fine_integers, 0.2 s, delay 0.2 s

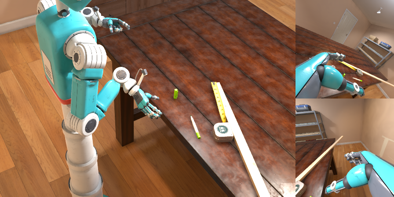R 219 -251 246, 75 -39 -54, -46 -89 0, 63, tips 10 -8 81, 14 69 82, 3 70 83, -8 70 80, -19 69 68. L 301 173 283, -2 -100 -8, -100 2 6, 63, tips 10 8 81, 16 -69 82, 4 -70 83, -7 -26 46, -14 -25 41. Camera -323 -1016 1199, 39 60 -70, 85 -53 2
21868,-25051,24596,24976,-6048,13700,6340,982,-761,8133,1394,6941,8211,259,6984,8273,-829,7005,8029,-1856,6864,6761,30149,17297,28264,12757,-12354,11130,6340,996,772,8129,1588,-6936,8213,380,-6971,8271,-685,-2648,4636,-1418,-2501,4131

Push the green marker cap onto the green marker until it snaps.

21854,-25049,21308,24978,-6046,13712,6340,982,-761,8133,1394,6941,8211,259,6984,8273,-830,7005,8029,-1856,6864,6761,30134,17295,24911,12753,-12360,11133,6340,993,756,8135,1544,-6941,8211,361,-6972,8271,-701,-2643,4549,-1421,-2530,4019
